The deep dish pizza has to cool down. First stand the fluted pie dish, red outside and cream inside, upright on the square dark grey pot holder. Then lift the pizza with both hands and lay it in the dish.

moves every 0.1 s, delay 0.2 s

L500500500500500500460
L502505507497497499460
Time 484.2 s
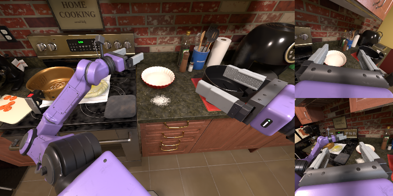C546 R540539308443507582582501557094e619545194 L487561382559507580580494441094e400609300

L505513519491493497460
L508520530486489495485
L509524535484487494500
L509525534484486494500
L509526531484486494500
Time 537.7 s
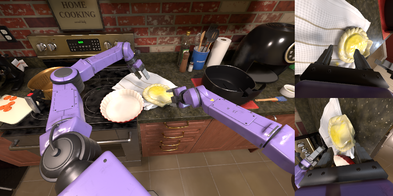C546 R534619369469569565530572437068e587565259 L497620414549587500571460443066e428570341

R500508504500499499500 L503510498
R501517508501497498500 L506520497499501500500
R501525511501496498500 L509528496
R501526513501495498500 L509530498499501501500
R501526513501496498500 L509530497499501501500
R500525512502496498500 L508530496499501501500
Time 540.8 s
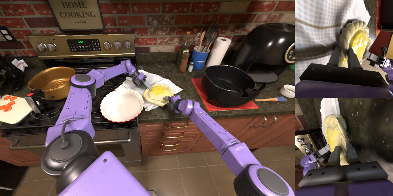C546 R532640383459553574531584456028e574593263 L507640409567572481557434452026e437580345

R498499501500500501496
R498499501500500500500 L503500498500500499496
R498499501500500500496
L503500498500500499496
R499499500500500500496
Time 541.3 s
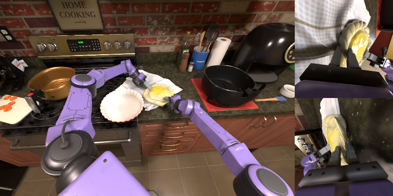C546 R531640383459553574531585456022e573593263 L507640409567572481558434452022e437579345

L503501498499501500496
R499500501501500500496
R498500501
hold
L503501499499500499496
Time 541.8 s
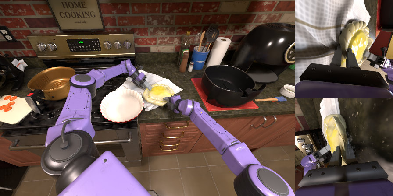C546 R532640383459553574531585456019e574593263 L507640409567572480557434452019e437580345

R498499500500499500496
hold
L503501498500500500500
L503501498500500500496
R498500501500500500496
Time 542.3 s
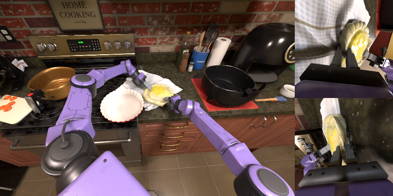C546 R532640383459553574531585457018e574593263 L507640409567571480557433453018e437580345

L503500498499501500506
R498500501500500500506
L503501499499501500506
R499500501500500501506
L502501498500500500506
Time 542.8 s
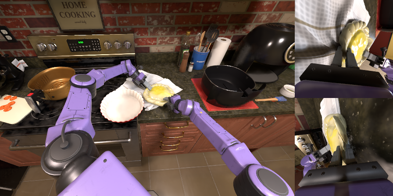C546 R531640383459553574531585457016e574593263 L507640409567572480557433452015e437580345

R499500501500500500506
L503501498500500500506
L503501499
R498500500500499501506 L503501499499500499506
hold
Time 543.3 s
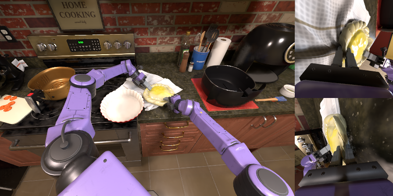C546 R532640383459553574531585457016e574593263 L507640409567572481558434452014e437579345

L502501498499501500506
R498500501500500500500 L502501499500501500500
R499500501500500500506 L502501499500501500506
L502501499500500500500
L502501499500500500506
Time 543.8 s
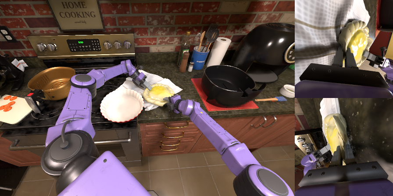C546 R531640383458553574530585457015e574593263 L507640409567571480557433452012e437580345

hold
L502501499500500500506
R498500501500500500506
R498497501 L501499499
R497485501 L502487498500501501500
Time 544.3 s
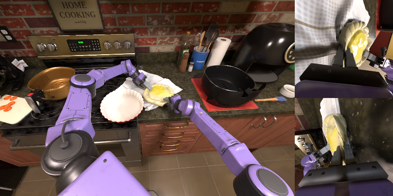C546 R532640383458553574531585457014e574593263 L507640409567572481557433452011e437579345

R497471501501499500500 L502472497501501502506
R496460501501499501506 L503460496501501502500
R496455500502498501500 L502453495502501502506
R495453499502498501506 L501452494502501502500
R495452499502498501500 L501452494502501502506
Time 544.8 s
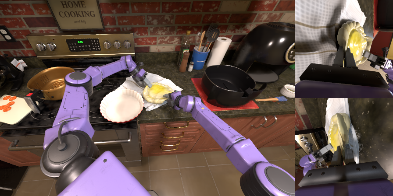C546 R530628383458553574531585457013e577586262 L507628407564574482559436451010e434575343

R495453499502499501506 L502453495502501502500
R496453500502499502500 L502452496
R496453500 L502452496502501502506
R496455500502498502506 L502454495
R496467499 L502467495501501501500
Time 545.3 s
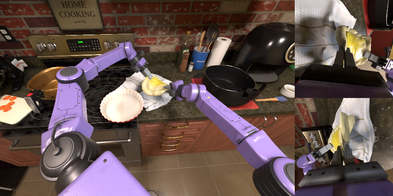C546 R529611383456552574530586458013e579577263 L507611407562577484561440448009e431569342

R497481498 L502481496
R499492499 L502493497500501500506
hold
R499496500501500500506 L501497498500500499500
hold
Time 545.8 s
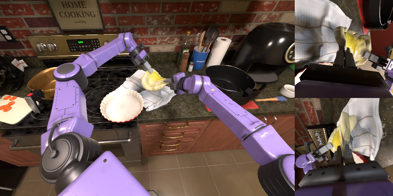C546 R529603383455551573531586459012e579574263 L508604406560578484562442447009e432566342

hold
R499496498 L500496497500500499506
hold
hold
hold
R500497498502500501506
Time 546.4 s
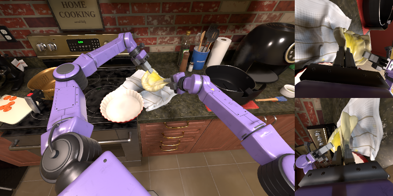C546 R528603384455551573531586459012e579574263 L508603406561578484562441447008e431566342

hold
R496498497 L496497496
R482497490502498502500 L481497489500500500506
R466496483504496503500e506494497 L464496482501500501500
R454495477505495504500 L450496476
R450494474505495504500 L446494474
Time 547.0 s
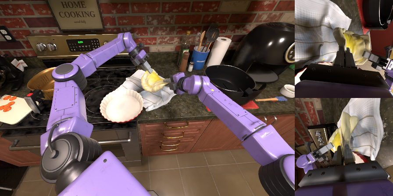C546 R525603382454549574530587460011e579573262 L504603404560578484562442447008e425567339

R451494474505495505500 L446494473500501500500
R453495475505495505500 L448495474500501501500
R453496476505494505500 L449496475
R452496476505494505506 L448496475500501501500
R451496475505495505500 L447495475500501501500e472514469
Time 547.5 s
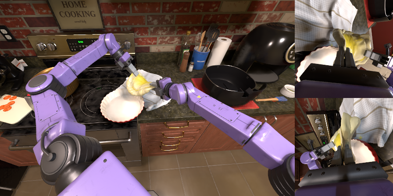C546 R505601372446542573527591468011e580568262 L482601394559579486563444446008e409573328

R453497475505495505500 L448497475501500501506
R458500477505495505500 L452501477
R466506481505496505500 L460507480500500502500
R476516486504497503500 L472517485500501502500
R485526491 L482528491
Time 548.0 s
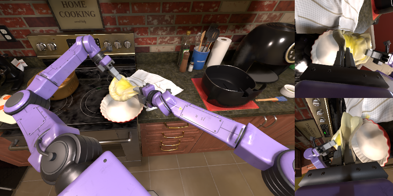C546 R483602362437533571523594476011e577573264 L459602384558580488564445446008e398579314

R493534494 L490536495
R497537495 L494538498
R500534495499500499500 L495536499501500500500
R502529495498500497500 L495532500
R504524495496500496500 L494528502
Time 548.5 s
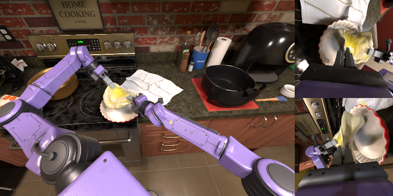C546 R479614359436531570522595478011e575588263 L453615381557581487564446445008e395582309

R504522495495500495500e497489504 L494526504
R504517496495500495506e498484504 L493523505500500501506
R504515497495500496500e497485504 L494521505
R505513497495500496500e498488503 L494518505
R505511497496500497500 L495516506
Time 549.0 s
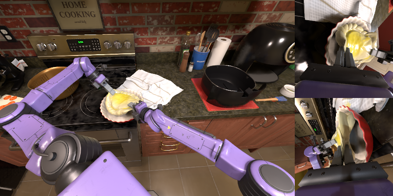C546 R479625357439539568529592473011e574585264 L451627383557581487564446445007e396583309

R504507498497500497500 L496511505
hold
hold
L500500501
Le499495499
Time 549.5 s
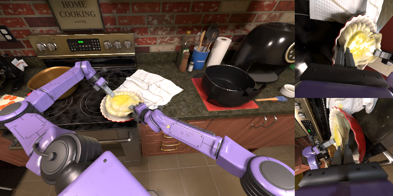C546 R480628357440545566532589469011e573582265 L449632384557581487564446445007e396583310

hold
hold
R502500500 L500499501501500500506
hold
hold
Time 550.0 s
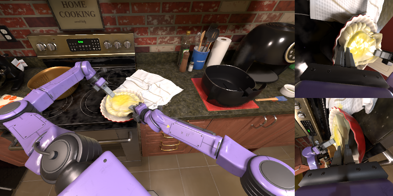C546 R480628357440545566532589469011e573582265 L449632384557581487564447445007e396582310

L500499500500500500500
hold
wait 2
R501500500500501500516 L501500500500500500525
hold
L501500500
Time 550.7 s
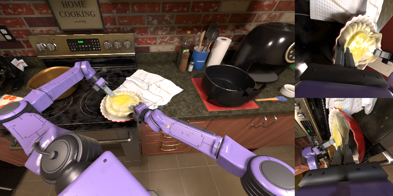C546 R481628357440545566532589468025e573582265 L449632384557581487564446444022e396582310

hold
R500499500 L499499501
R505495495 L495490502500500501500
R511490488 L490479504
R516486482 L486469505
R517484480 L486464505
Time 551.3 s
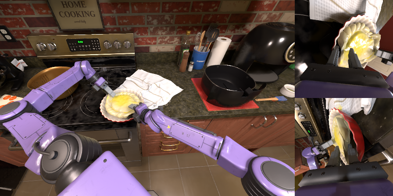C546 R483626354441545567532589468027e576583264 L447628384557581487564447445032e395582310

R518483480 L488459507
R518482480 L490455512
R520476480 L492451517500500500500
R522469479e528473486 L494451519
R524462479e528465483 L496463514e510491515
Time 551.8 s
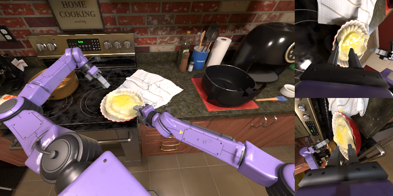C546 R491618346441545567532589468027e588580259 L442609390557581487564447445032e397579314

R525458478e527462480 Le506493509
R525457477
R524458478 L500499500
R517470484
R509485492
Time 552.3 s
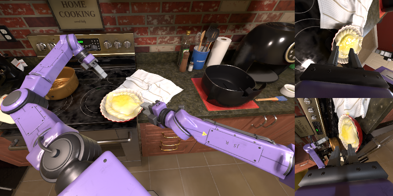C546 R502600336441545567532589468027e600565250 L441602392557581487564447445032e400576318

R502496498499499500500
hold
hold
hold
hold
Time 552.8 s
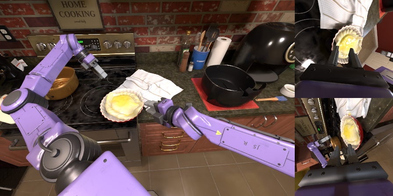C546 R503597335441545566532589468027e602561247 L441602392557581487564447445032e400576318

hold
hold
R501500499 L501499499
hold
hold
hold
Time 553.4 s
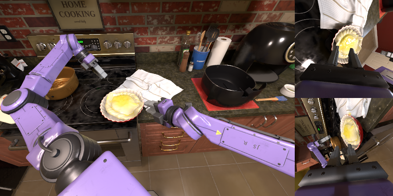C546 R503597335441545566532589468027e602561247 L441602392557581487564447445032e400576318

hold
hold
L506506510502493503523
L511513519505487506500
L516517527506482508500
L517518529507481509500
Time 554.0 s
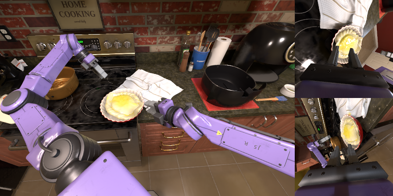C546 R503597335441545566532589468027e602561247 L442603394556583490567449447054e400576318

L517518529507480509500
L517518529507480509500
L516518528507480508500
L516517528507481508500
L515517528508481509500
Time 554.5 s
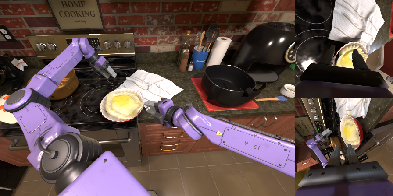C546 R503597335441545566532589468027e602561247 L449611406544589513586463464055e402576320

L515517529508481509500
L515518528508480509500
L515517528507480508500
L515517527507480509500
L514516528507481509500
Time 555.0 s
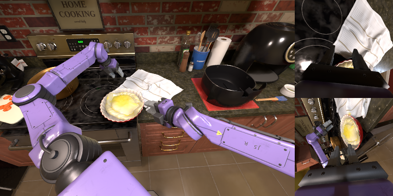C546 R503597335441545566532589468027e602561247 L456619420523591534597479490055e406575326

L515517527508481509500
L515516527508481509500
L514516526508480509500
L514516526507480509500
L514516526507480509500
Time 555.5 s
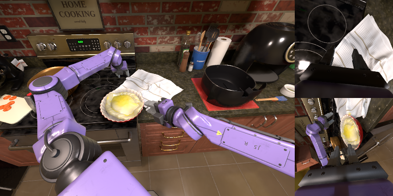C546 R503597335441546566532589468027e602561247 L463626432499588547598491517055e417572335

L514516525507481509500
L511517520506485507500
L508518513505490505500
L503520506
L501520502502498501500
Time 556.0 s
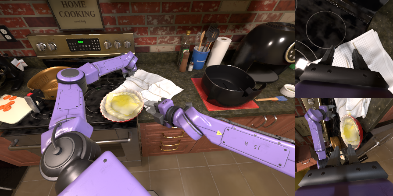C546 R503597335441545566532589468027e601561247 L467634441477583551591500541055e434572344

L500520501
L500520500
L500514500
hold
hold
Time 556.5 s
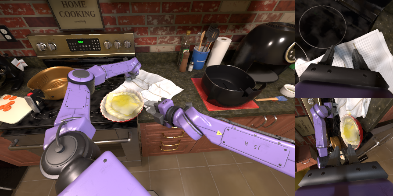C546 R503597335441545566532589468027e602561247 L468642442476582552591500542055e437575345

hold
hold
L484503499499495500500
L468503497499491500500
L455504496500488500500
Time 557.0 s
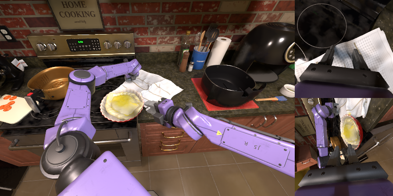C546 R503597335440545566532589468027e602561248 L467642442475582552590500543055e437575346

L451504496500487499500
L451504496500487499500
L451504496500487500500
L452504496500488500500
L452504496500488500500
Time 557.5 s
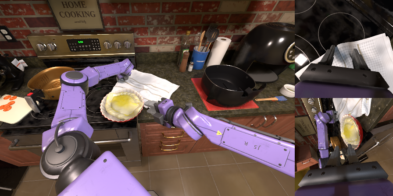C546 R503597335440545566532589468027e602561248 L446642440465581546580500560055e430575343

L451504496500488500500
L451504496501488501500
L451504496501489501500
L452504496502491502500
L451504496502491502500
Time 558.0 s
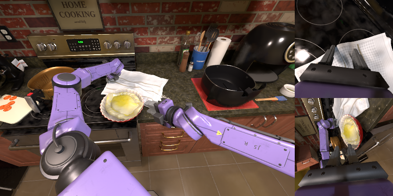C546 R503597335440545566532589468027e602561248 L428642438457581541570500572055e424575340

L451504496502492502500
L450504496502492502500
L451504496502493502500
L451504496502493503500
L452504496502494503500
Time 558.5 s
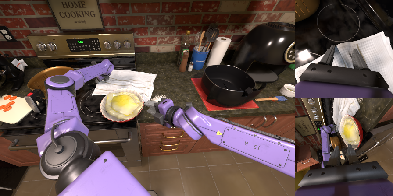C546 R503597335440545566532589468027e601561248 L406642436449577538560500580055e419576337

L451504496502495503500
L454504496502496502500
L467504497502497501500
L481504499
hold
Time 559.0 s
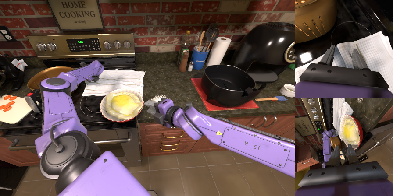C546 R503597335440545566532589468027e601561248 L389642435444574536555500584055e416577335

hold
hold
L502491497
L505478492500499499490
L506468487501494496490
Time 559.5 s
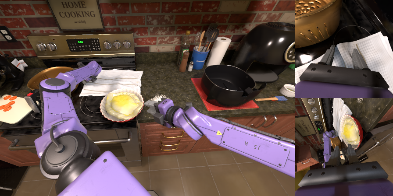C546 R503597335440545566532589468027e602561247 L388640434444574536554500584055e415576334

L505465482502487493489
L504466479503482491500
L503468478503480490500
L501470478503479490500
L500470478503479489500
